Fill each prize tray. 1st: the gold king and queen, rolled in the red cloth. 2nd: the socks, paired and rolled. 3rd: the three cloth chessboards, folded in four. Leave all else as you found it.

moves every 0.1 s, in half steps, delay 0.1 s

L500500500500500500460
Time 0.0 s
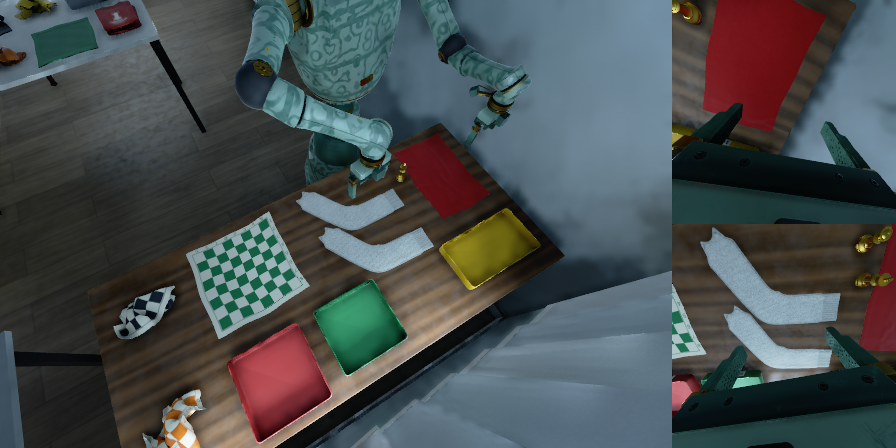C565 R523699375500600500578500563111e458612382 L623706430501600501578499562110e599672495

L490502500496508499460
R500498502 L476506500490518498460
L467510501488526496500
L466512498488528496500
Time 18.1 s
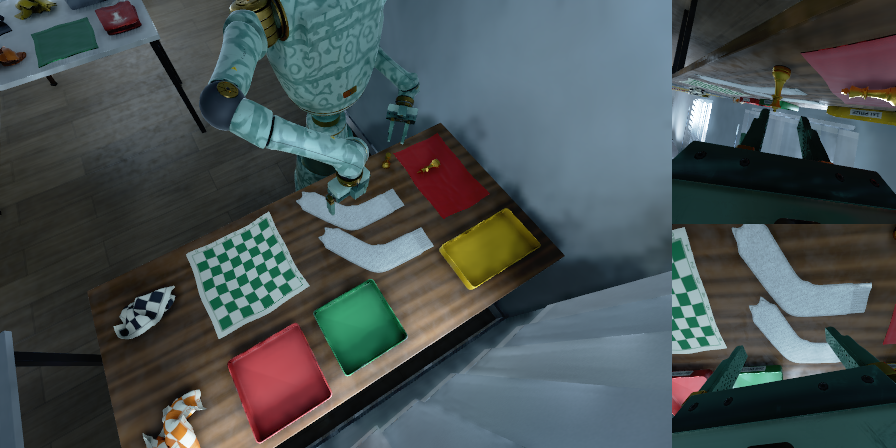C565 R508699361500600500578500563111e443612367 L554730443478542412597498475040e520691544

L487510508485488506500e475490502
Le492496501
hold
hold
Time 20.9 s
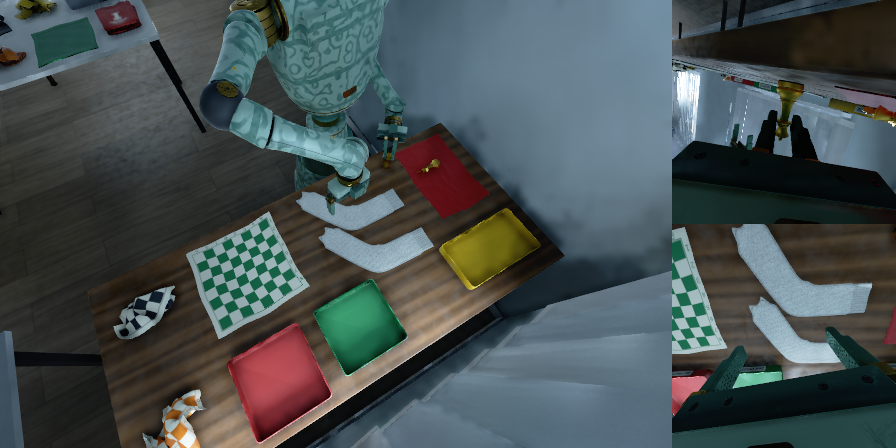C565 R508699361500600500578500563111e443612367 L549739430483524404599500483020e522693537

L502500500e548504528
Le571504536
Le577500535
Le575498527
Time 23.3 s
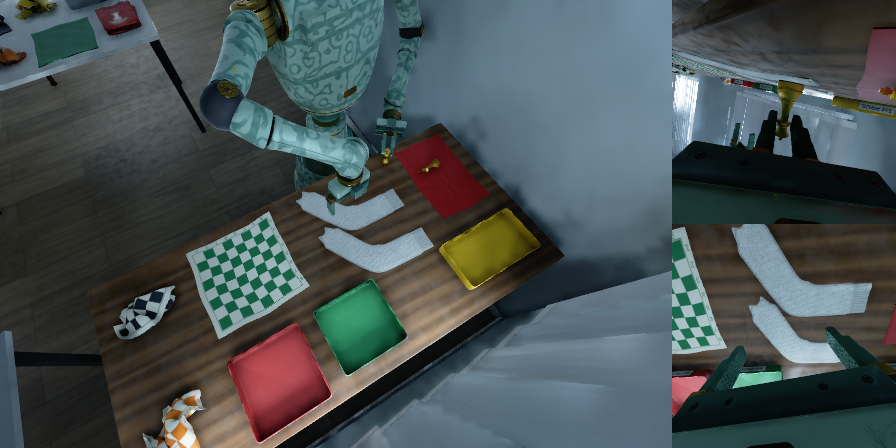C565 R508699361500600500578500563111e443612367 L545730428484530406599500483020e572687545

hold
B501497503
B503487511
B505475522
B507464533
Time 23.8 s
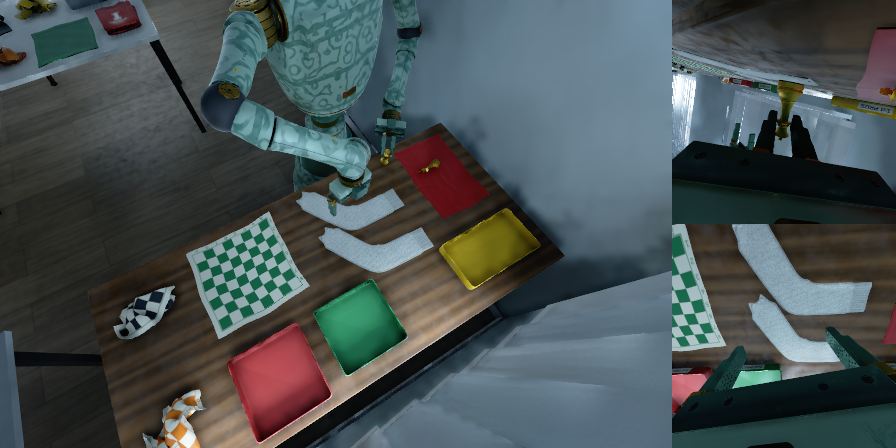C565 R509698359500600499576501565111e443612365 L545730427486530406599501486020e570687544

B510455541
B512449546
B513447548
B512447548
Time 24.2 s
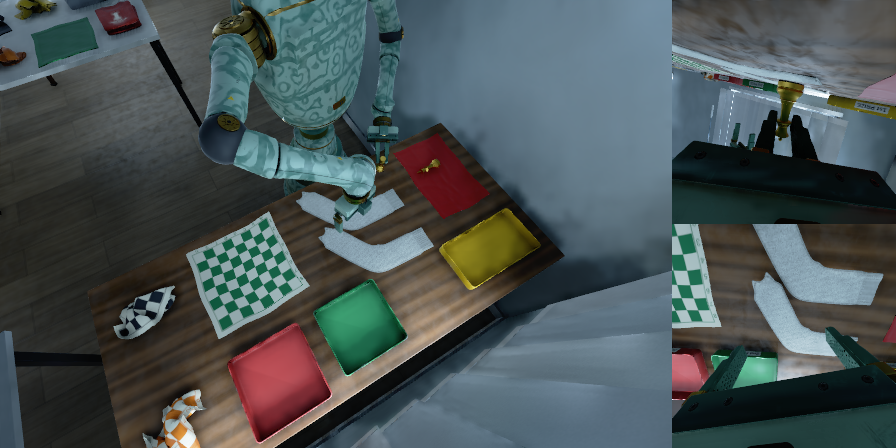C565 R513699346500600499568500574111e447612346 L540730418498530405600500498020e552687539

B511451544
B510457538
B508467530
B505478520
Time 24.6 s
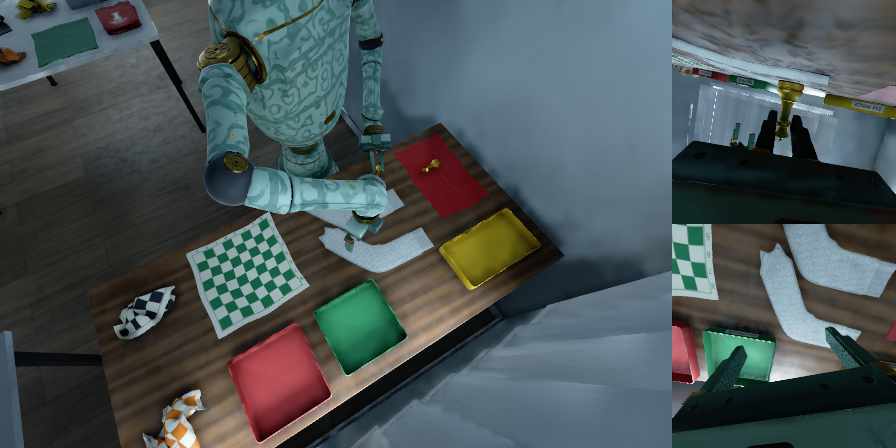C565 R519699334500600500558500582111e454612324 L536730408510530405599500511020e532687529

B502490509
hold
hold
hold
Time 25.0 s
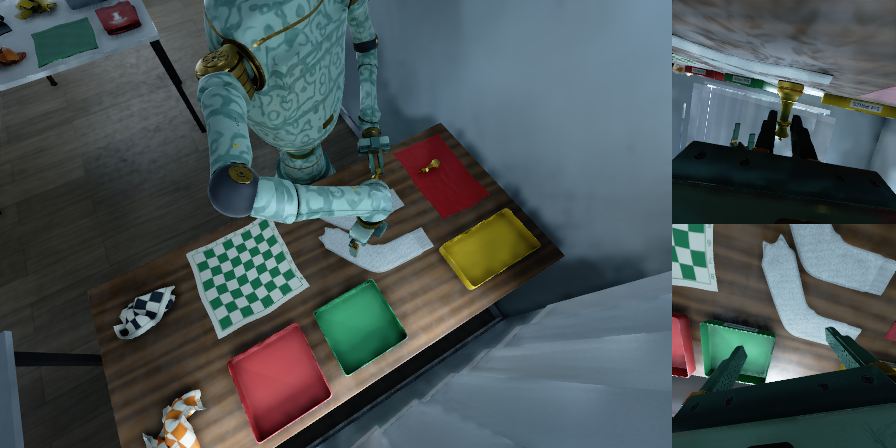C565 R520698332500600499556500583111e456612318 L536730407513530405599500513020e527687526

hold
L531488483493502503500
L564476466488502508500
L581474463490504512500
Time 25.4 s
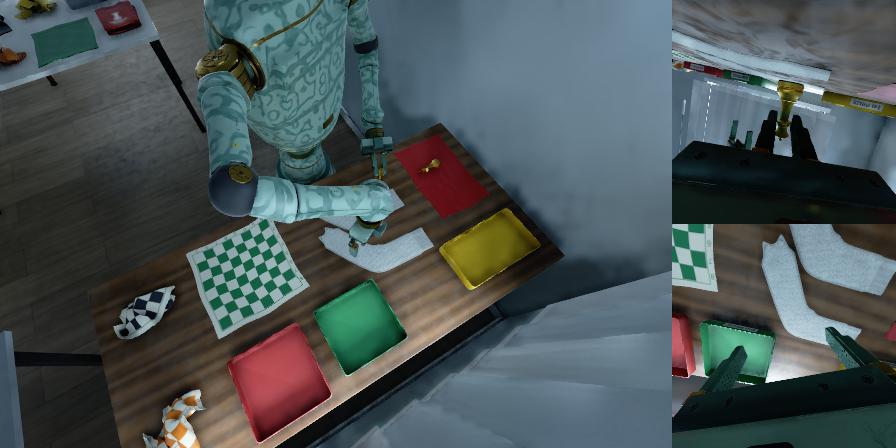C565 R520699332500600500556500583111e456612318 L542728403511526404599504512020e529688523

L585478466494504513500
L586482472497504516500
L583486477503504519500
L586492486509500520500
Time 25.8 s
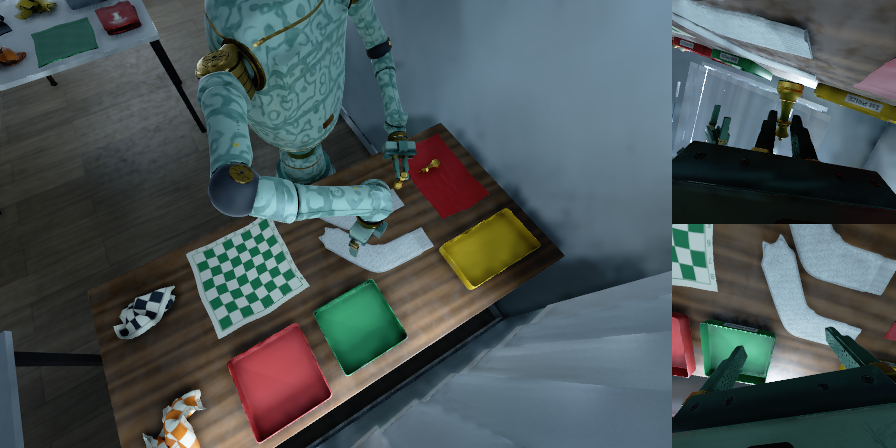C565 R520699332500600499556500583111e456612318 L561724397505525403598516509020e543685516

L586498492512498522500
L581502499516496525500
L578504505518492525500
L573508510518490523500
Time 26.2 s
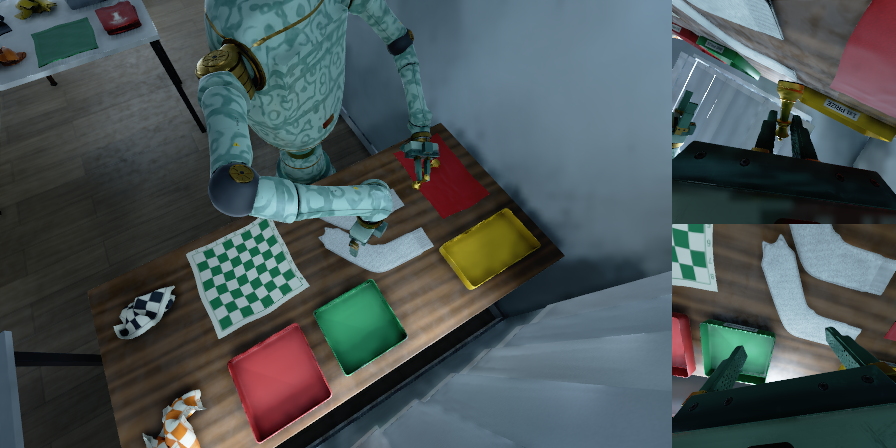C565 R520699332500600499556500583111e456612318 L579725396502537407593532515020e560674510

L565508511518488523500
L559508514518486523500
L554510517518486523500
L549510520518486523500e532456481
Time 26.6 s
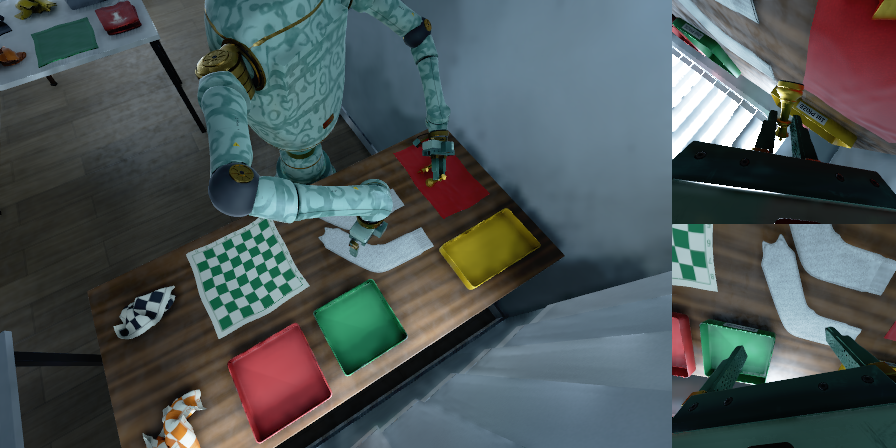C565 R520699332500600500556500583111e456612318 L592727399503549413584545529020e570663505

L545510522518484523500e527458482
L541508521517482521500
L539508523517482521500
L534508524517484521500
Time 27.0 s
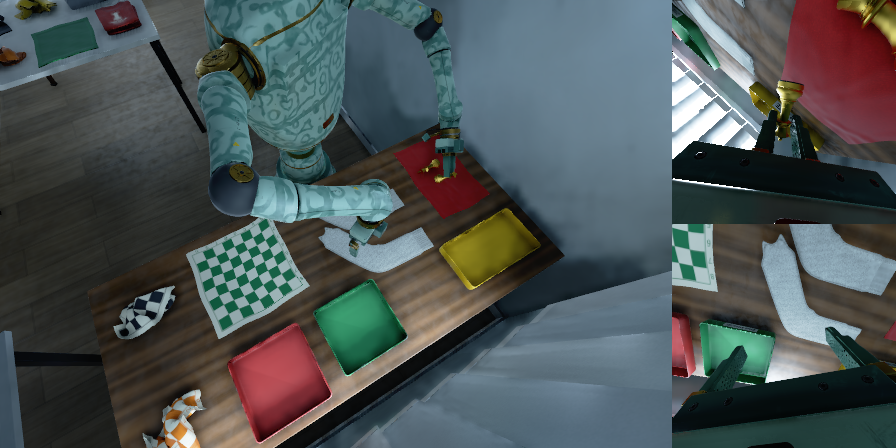C565 R520699332500600500556500583111e456612318 L601729404505561421571553545020e575654502

L533510524517482521500
L530510525517480521500e513476486
L528508525516480523500
L524510526514480523500
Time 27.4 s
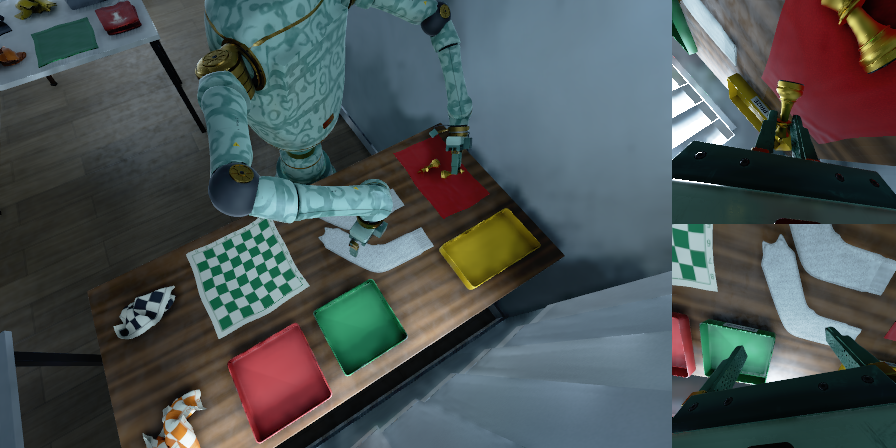C565 R520699332500600500556500583111e456612318 L607731408505570429557557559020e578649499

L522508526515480521500
L520506526515480519500
L518506525515480519500e506486489
L514508527515480521500e504490490
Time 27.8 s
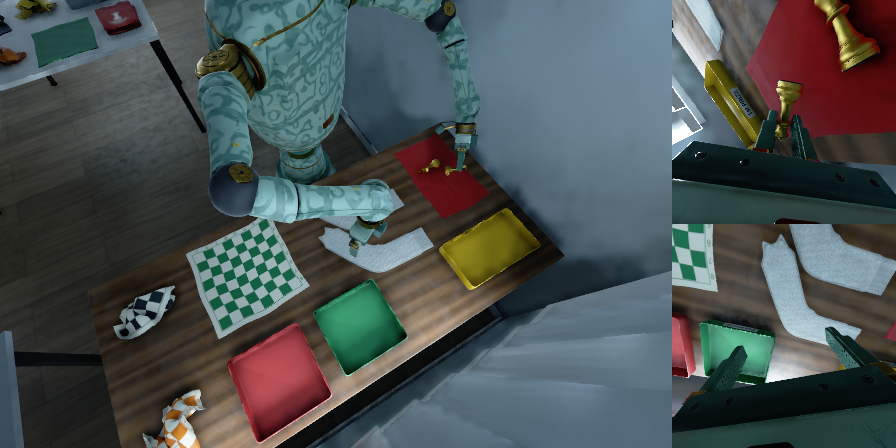C565 R520699332500600500556500583111e456612318 L612733414504578438538557573020e580645496

L513508529515478521500e502492490
L510504524515480519500e502492490
L508504524515480517500
L506506525515480517500
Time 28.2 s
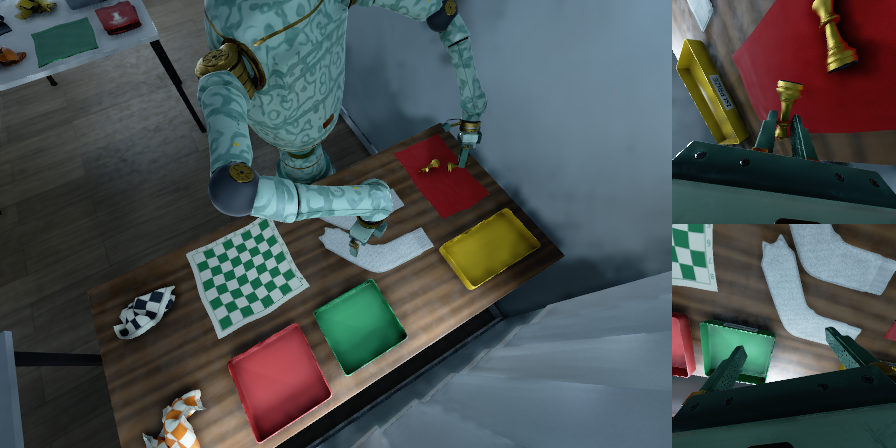C565 R520699332500600500556500583111e456612318 L615735420500586449515551585020e580642493

L504506527515480519500e501500494
L502504527515478521500
L502504527515478519500
L500502524515480517500e499500492
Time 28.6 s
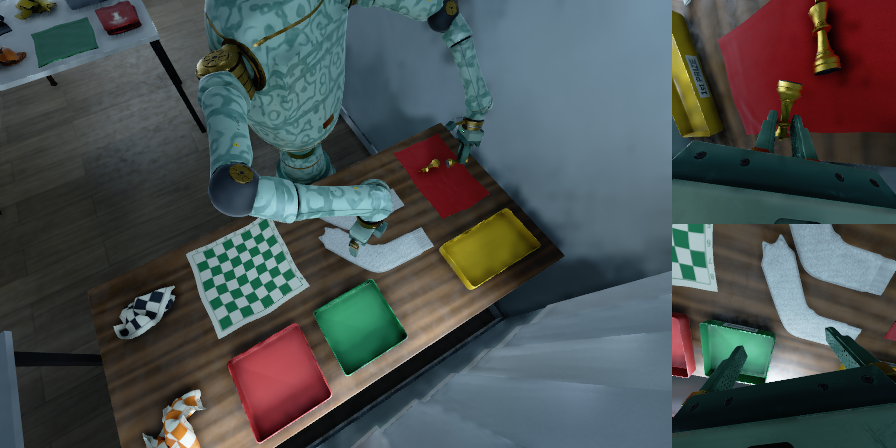C565 R520699332500600500556500583111e456612318 L616736426495591458494541591020e580642492

L498504524515480517500e497504493
L496504526517478517500e499504492
L494502525517478519500e499502492
L492500523517478519500e500502490
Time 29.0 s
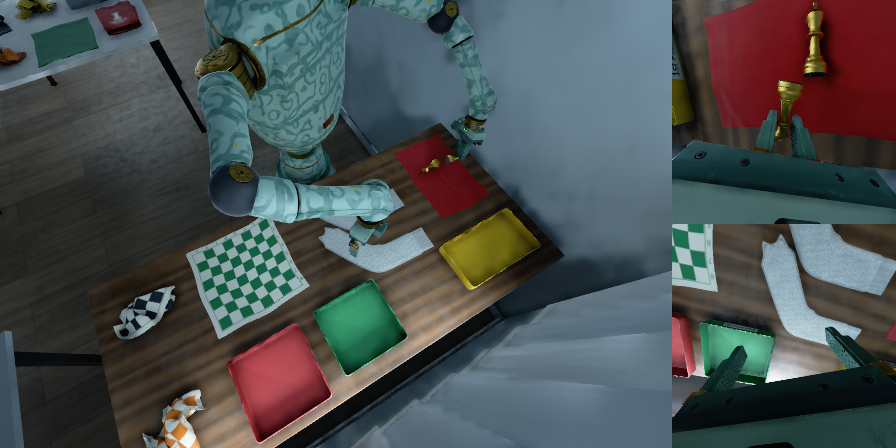C565 R520699332500600500556500583111e456612318 L616737431490594468477529593020e580642491

L490498523519478517500e498502489
L490498523520480515500e498504489
L488498524519480517500
L486498522518480515500
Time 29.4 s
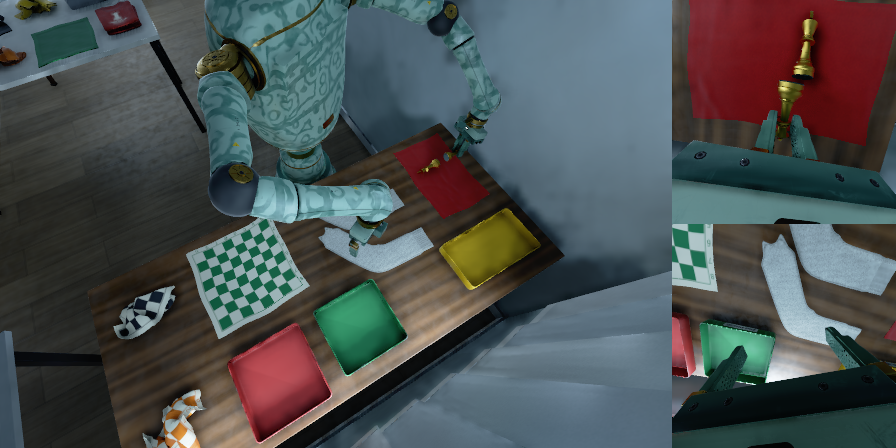C565 R520699332500600500556500583111e456612318 L613737437481596480458510590020e580643488

L487498518516482513500e497508493
L492510513511490508500
L497524506
L498530500
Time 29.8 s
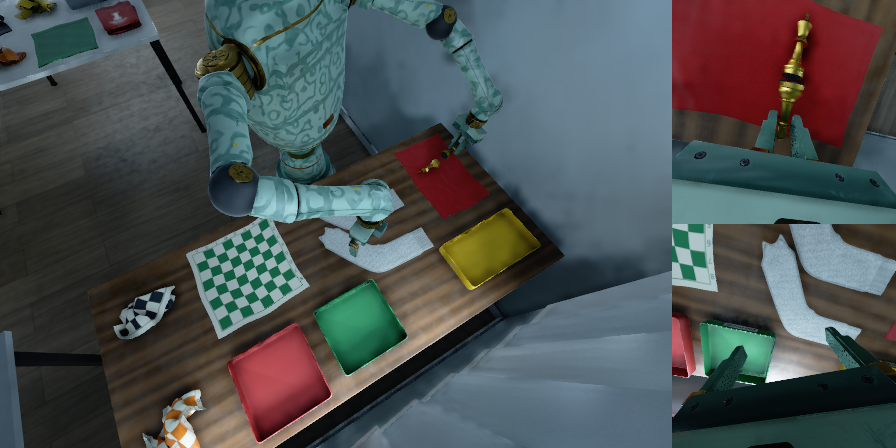C565 R520699332500600500556500583111e456612318 L612739439476596486450500587020e578646485

L498528500
L500516500
L500506500
hold
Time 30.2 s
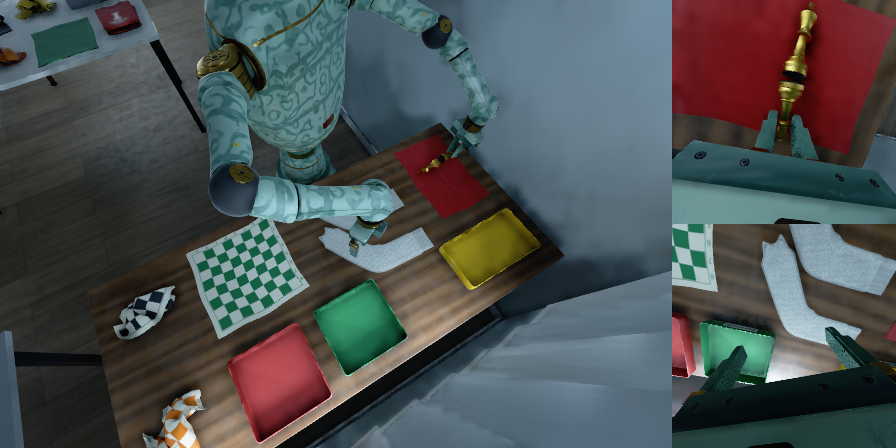C565 R520699332500600500556500583111e456612318 L612743439476596486450500587020e577650483

hold
L496508501
L494516501
L490518498
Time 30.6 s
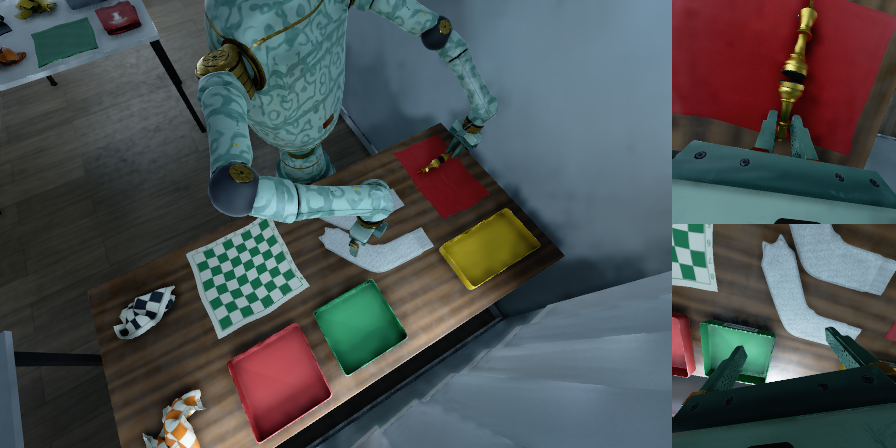C565 R520699332500600500556500583111e456612318 L611745439476596486450500587020e576651482

L488516496
L487512494
L485506493
L488502496
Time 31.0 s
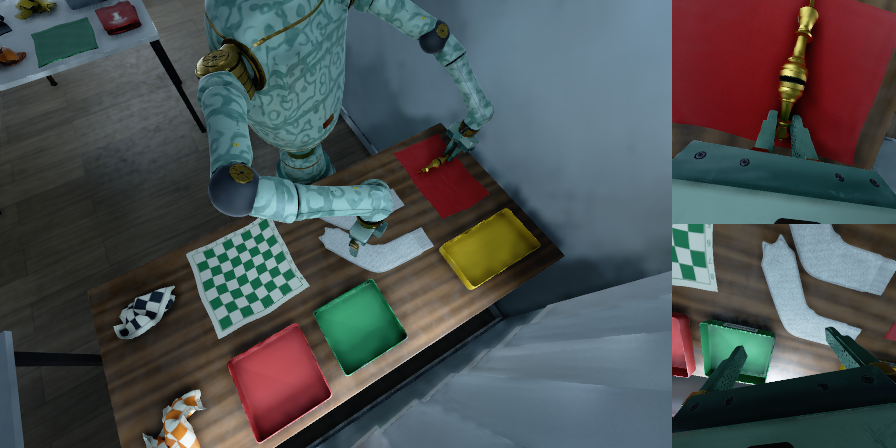C565 R520699332500600500556500583111e456612318 L609748438476596486450500587020e575653481

hold
hold
hold
L500500500500500500522
hold
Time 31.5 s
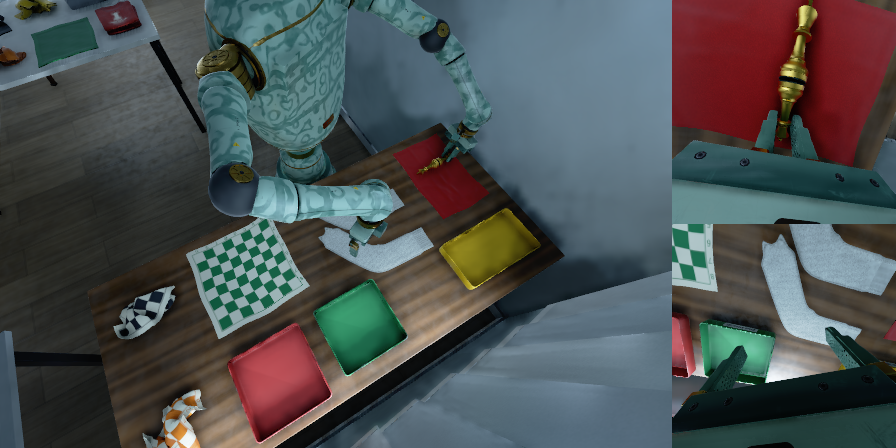C565 R520699332500600500556500583111e456612318 L608748438477596486450500587021e575652482

hold
hold
hold
hold
hold
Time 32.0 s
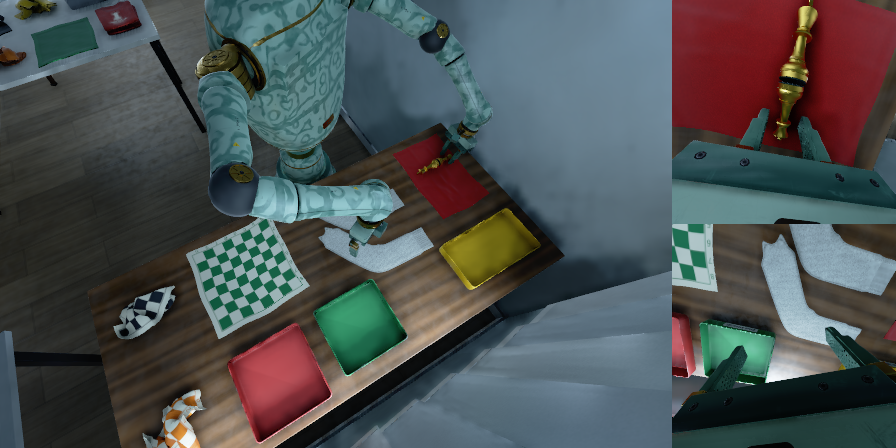C565 R520699332500600500556500583111e456612318 L608748438476596486450500587042e575652482

L504464503
L507432507500502500500
L505426509503508496500
L498440510505516493500e519440530
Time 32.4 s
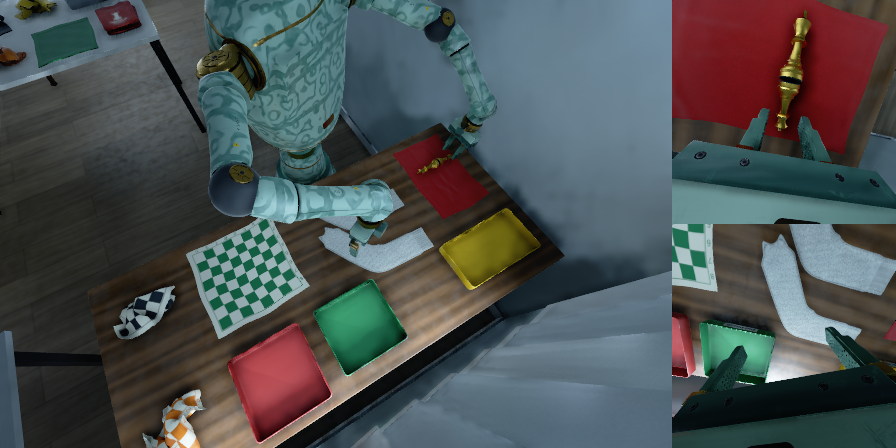C565 R520699332500600500556500583111e456612318 L609738439478597488452500588042e580644489

L490452512506522489500
L483460517506524489500
L486476514503516492500
hold
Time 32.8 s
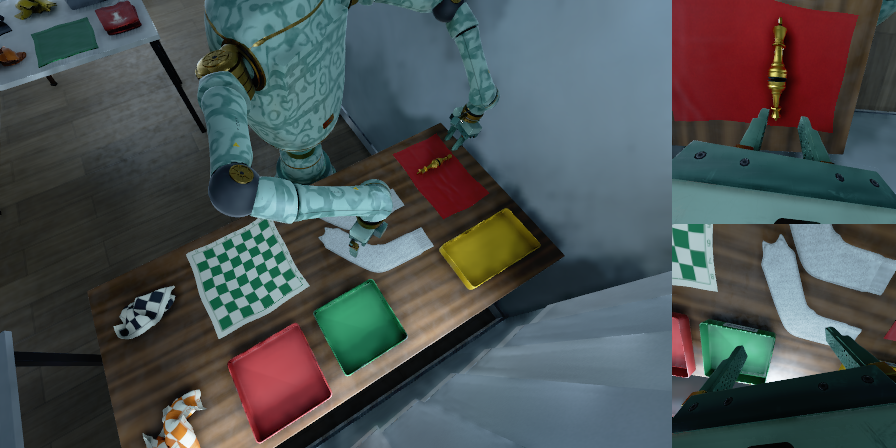C565 R520699331500600500556500583111e456612318 L607730441483598494465500594042e582635493

hold
hold
hold
hold
L500498500
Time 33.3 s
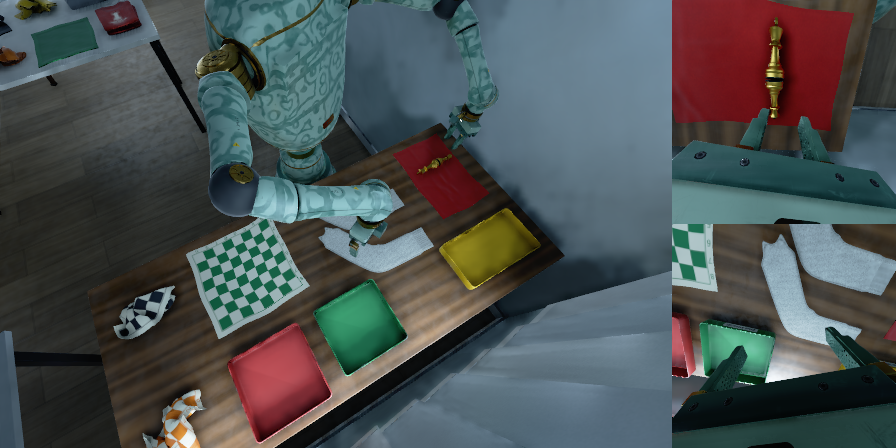C565 R520699332500600500556500583111e456612318 L607730442484598494466500594042e582634494

R500504500
R500512500e498516498 Le504500503
R498516502e497526495 L500498500e507502507
R498520502e497530495 Le508506512
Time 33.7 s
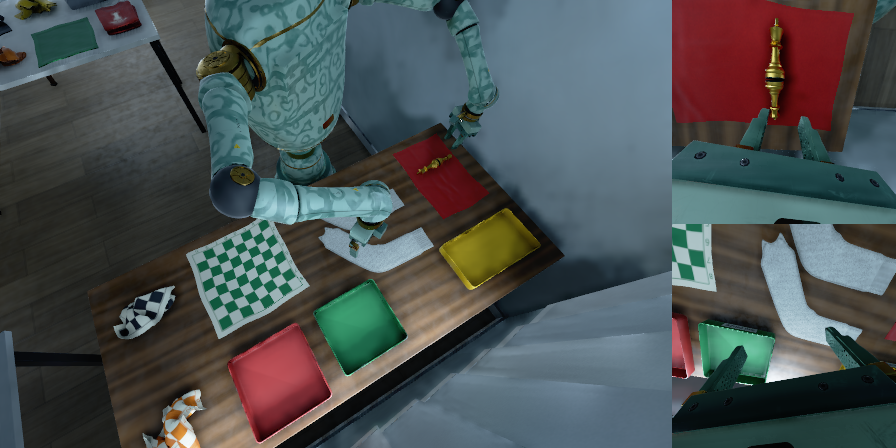C565 R520701332500600500556500583111e456615318 L607730442484598494466500594042e583634495

R500524500e499530496 L500496500e508506513
R500530500e501536494 Le508508513
R500534500e499540494 Le508510513
R500536500e499542494 Le508512515
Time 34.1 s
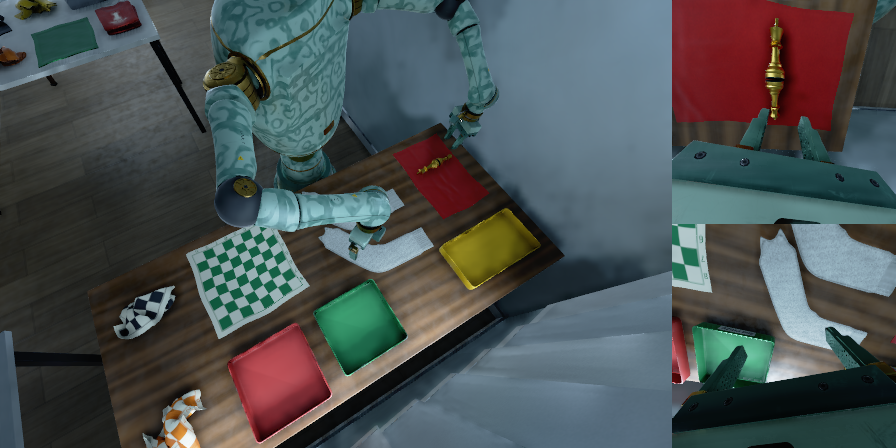C565 R520708332500600500556500583111e456623317 L607729442484599494466500594042e585636498

R498538500e499544492 Le510514516
R498542502e499548492 Le510516516
R500542502e501548492 Le510516516
R500542500e502550490 Le508518515
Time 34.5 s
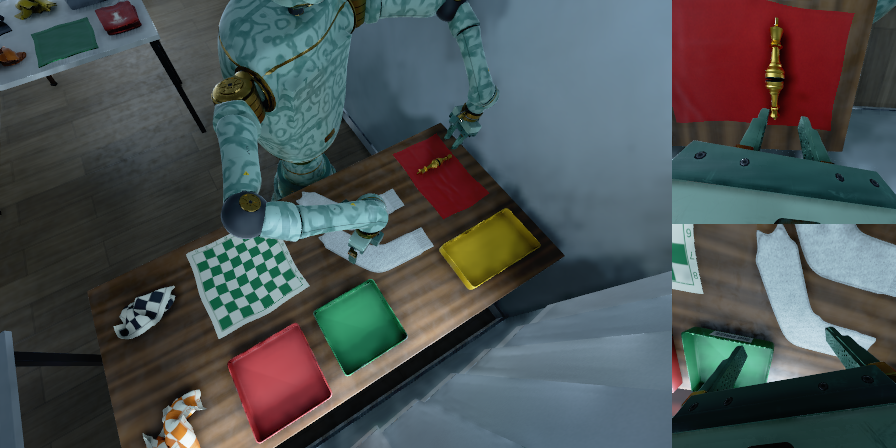C565 R520716332500600500556500583111e456630315 L607729441484599494466500594042e586639500

R500542500e500550490 L498498502e508518515
R500542500e500550490 Le508520515
R498540500e500548490 Le508520513
R498536502e499544492 Le506520511
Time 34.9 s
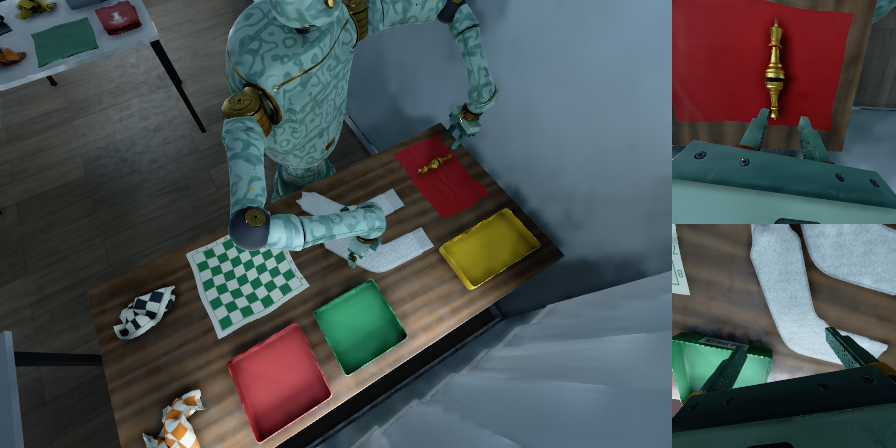C565 R520725331500600500556500583111e456641313 L607729442484599494466500594042e588643504

R500534500e501542492 Le504520511
R500532500e501538492 Le505518509
R498528502e501536492 L498502500e505516507
R500522500e499530494 Le503514507
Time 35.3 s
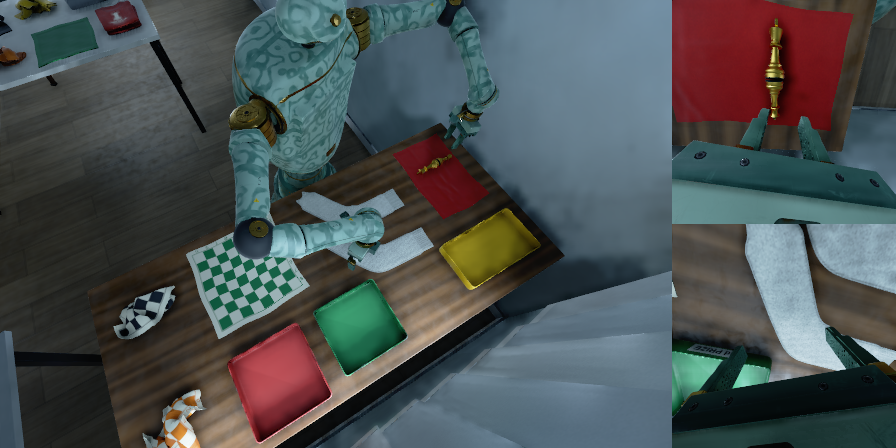C565 R520733332500600500556500583111e456652311 L607729441484599494466500594042e590648507

R500518500e499526496 Le503512505
R498512502e502520498 L500500502
R498508502e498514498 L500502502
hold
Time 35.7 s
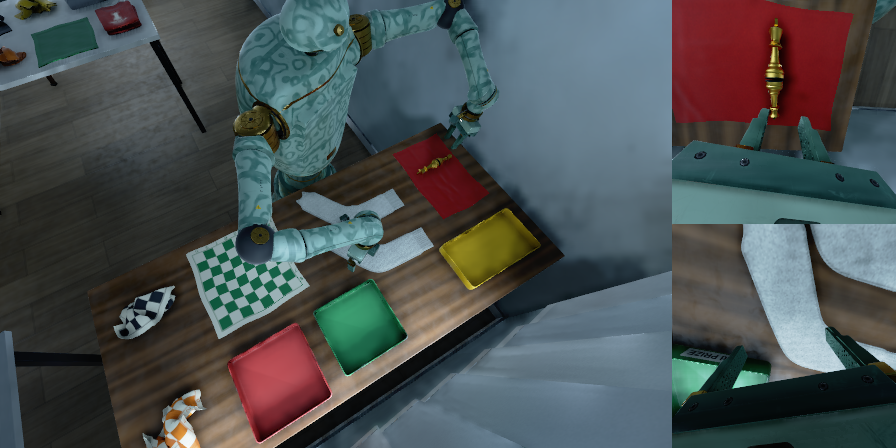C565 R520736332500600500556500583111e455656310 L607729442484599494466500594042e590649508

hold
hold
hold
B499499500
B496493500
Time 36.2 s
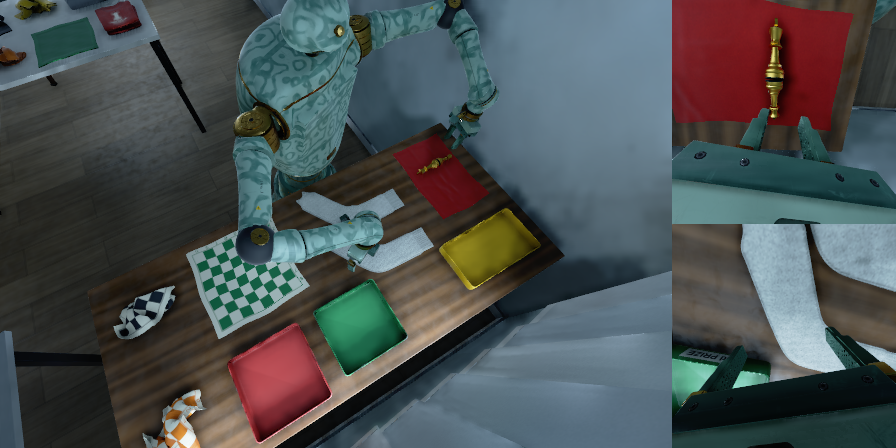C565 R520736332500600500556500583111e455656310 L607729442484599494466500594042e590650508

B493485500
B491481501
B493486501
hold
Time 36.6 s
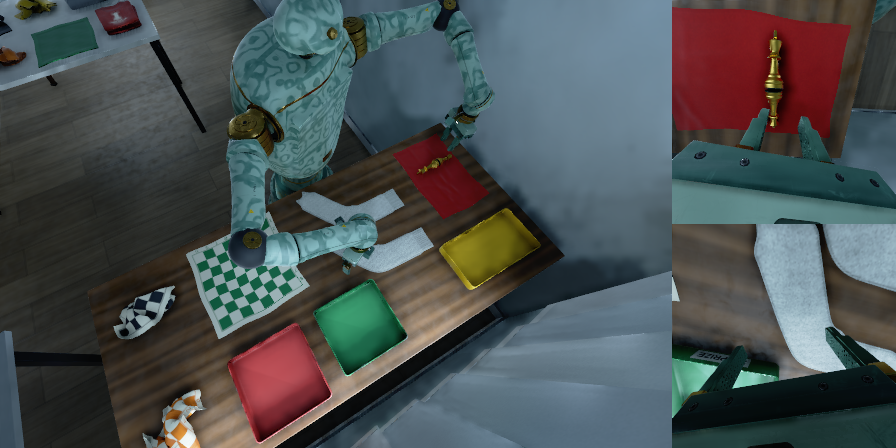C565 R514736328500600500556500583111e449656307 L600729438484599494466500594042e583650504

hold
hold
hold
hold
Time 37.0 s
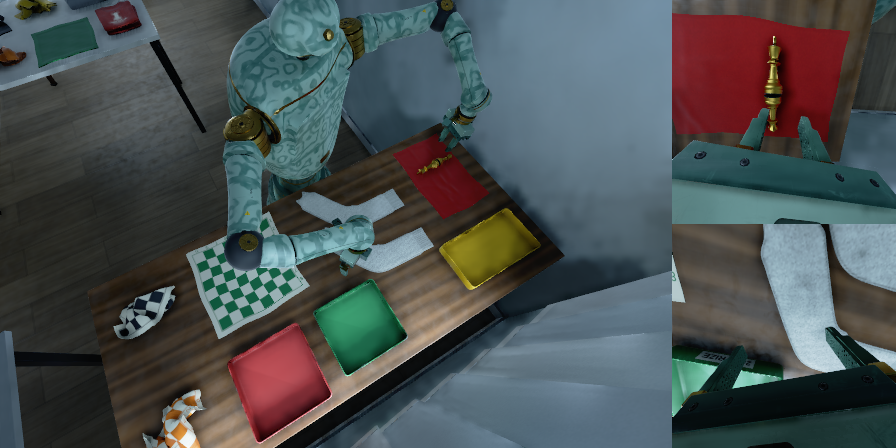C565 R514736328500600500555500583111e449656307 L601730438484598494466500594042e583650504

hold
hold
R506494525500510500460 L499500504498514498492
R512490549502520498460 L499498506499530496500
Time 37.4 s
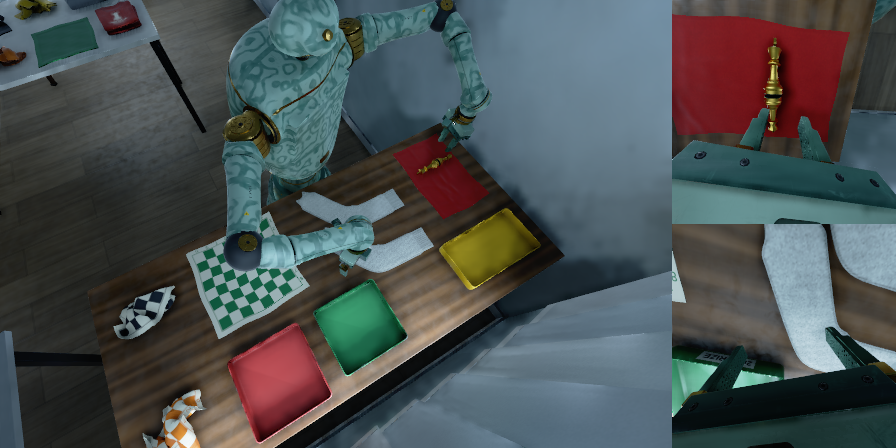C565 R514736329500600500556500583111e450656307 L600730438484599494467500594042e583650505

R518490560502524498460 L501500508499536496500
R518492560502524498460 L503500509499536496500
R517494558502524498464 L501500508499536496500
R517492558502524498500 L499500508499536494500
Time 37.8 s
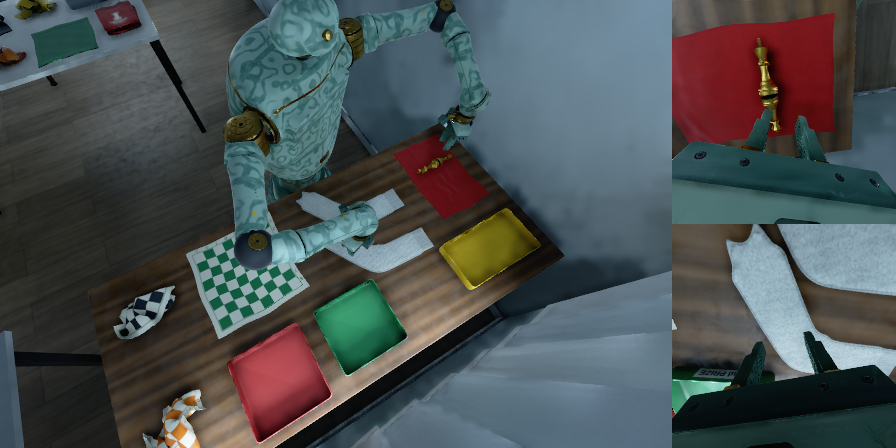C565 R518734341501600501570499571033e457658308 L601730440486599497493502600034e583651505

R517494558502524498500 L500502510499536494497
R517494558502526498500 L500502510499534496497
R517496556502526498500 L501502508499534496500
R519496556502524498500 L501500508499536496500
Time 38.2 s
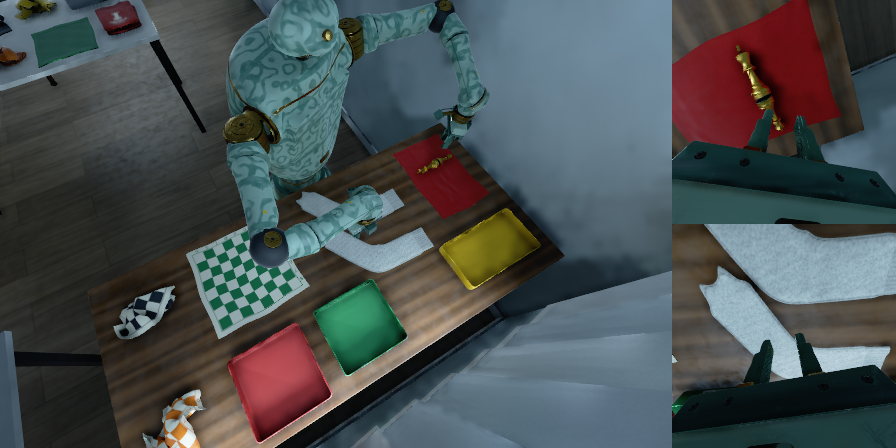C565 R522733353503600502582497557033e466660310 L601730442489599499520503598031e583652507

R517496554504524501500 L500502510499536496500
R519496554502524498500 L500502510499534496500
R519498554502524498500 L501502508499534496500
R517498554502524498500 L501502508497536493500
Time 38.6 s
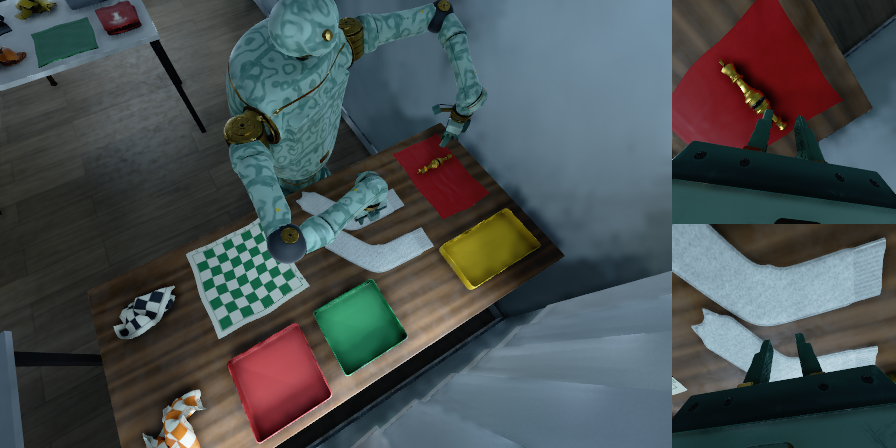C565 R526732364504600503590496543033e472661313 L601731444491600501542503591031e583653508

R518498552502524498500 L500502510497536493500
R520498552502524498500 L500502512499536496500
R520498552502524498500 L500502510499534496500
R520498550502524498500 L501504508499534496500
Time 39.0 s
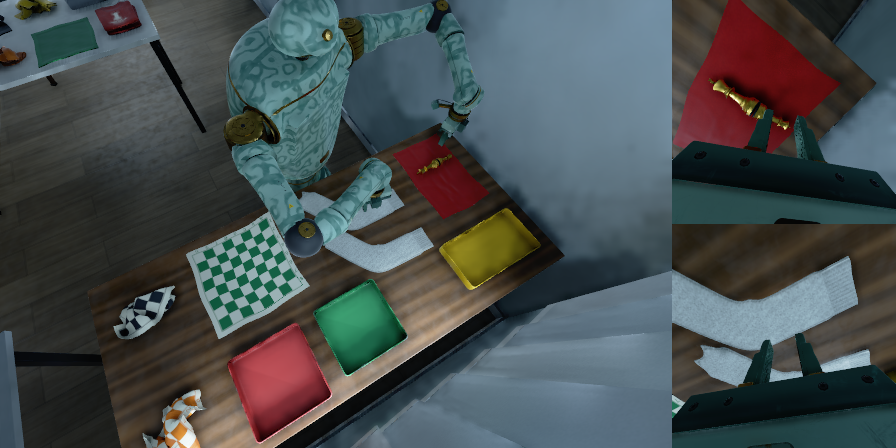C565 R530732375505600503597494525033e481664318 L601731446495600501565503576031e582655511

R522498550502524498500 L498504510499536496500
R520500550502524498500 L498502510499536496500e496498510
R520500548502524498500 L500502510499534496500
R520498548504524499500 L500502510499534496500
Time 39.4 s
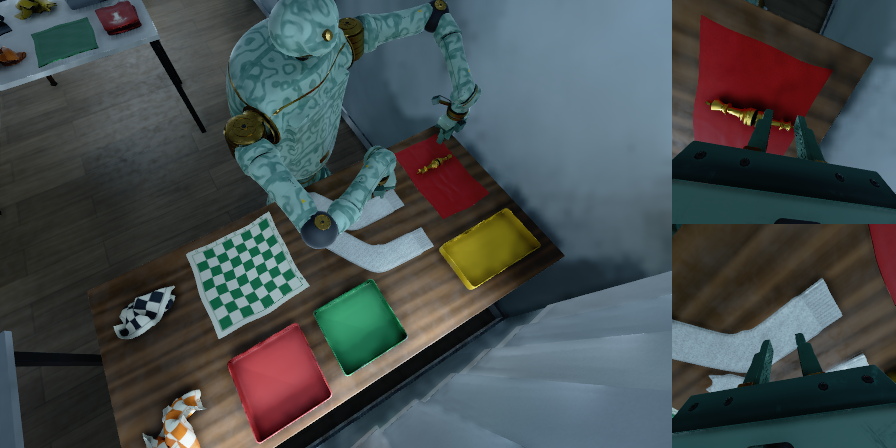C565 R535732387507600504600493505033e492668326 L602732448499600500585501553031e581655514

R522500548504524499500 L498504510500536498500
R522502548504524499500 L498504510500536500500
R523502546504524499500 L498506510500534500500
R521502546504524499500 L498506512500534500500
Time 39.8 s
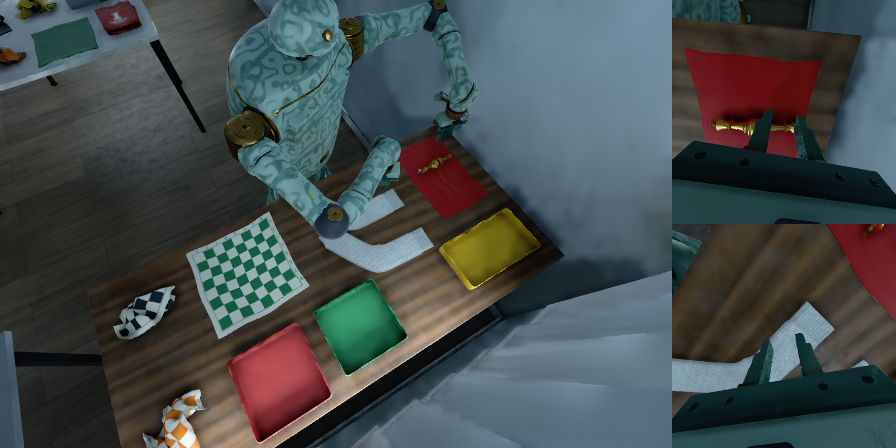C565 R539732396508600505599493489033e497671332 L602733450500600500595500532031e580656515

R521504546504522499500 L498506512500536500500
R522506548504522499500 L498506512500536500500
R523506546504524499500 L498508512500536500500
R523506544504524499500 L498508512500536498500
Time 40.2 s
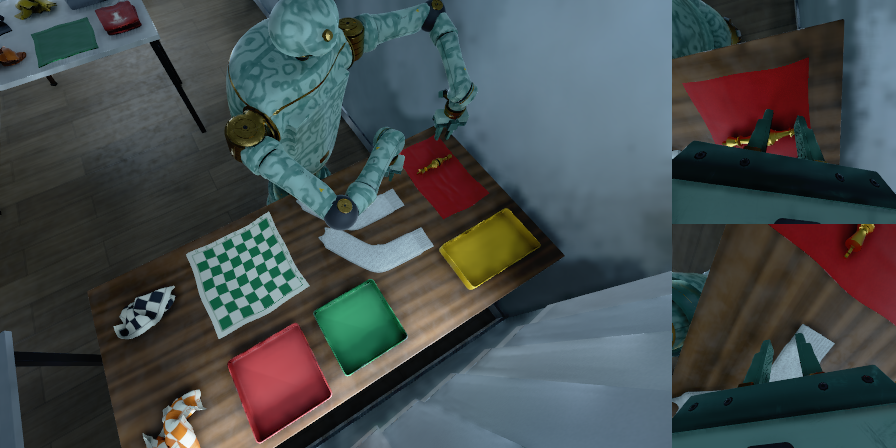C565 R545734408509599507595493469033e504675342 L601735452500600500600500502031e579658518

R523508546504524499500 L498510512500534498500
R523510546504524499500e515526541 L498510512500534500500
R523510544504524499500 L498510514500536500500
R523510542504524499500 L498510514500536500500
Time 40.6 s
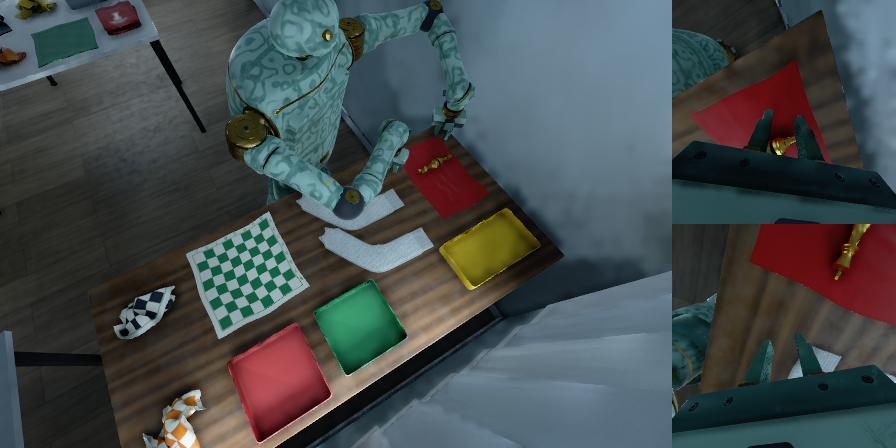C565 R550736418511599508587494452033e508680351 L601737455500600500597500476031e578660520

R521512544504524499500 L498510512500536500500
R523512544504524499500 L498510512500536500500
R523512542504524499500 L498512514500534500500
R524512540505524497500e511502540 L498512514500534498500
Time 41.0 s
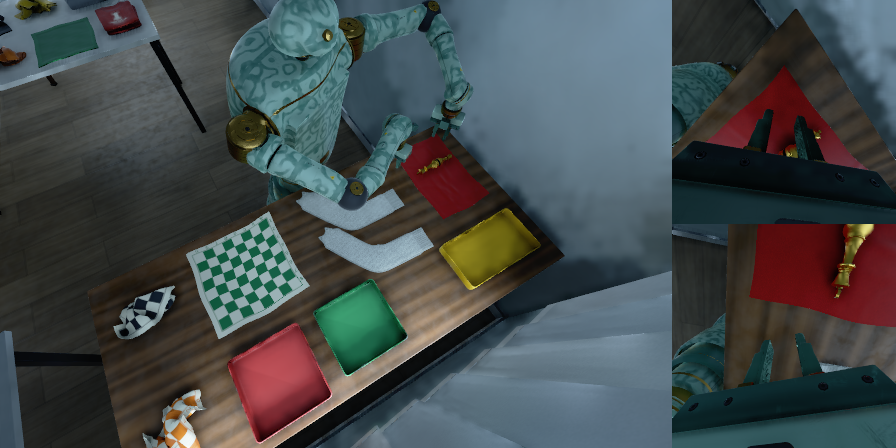C565 R555738427513599509577496437033e511683361 L601739458500600500587500450031e577661522

R523514542505524497500e511502542 L498512514500536498500
R523514542504524499500 L496512513500536500500
R524516540504524499500 L495512515500536500500
R526516539504524499500e507506546 L497512516500536500500
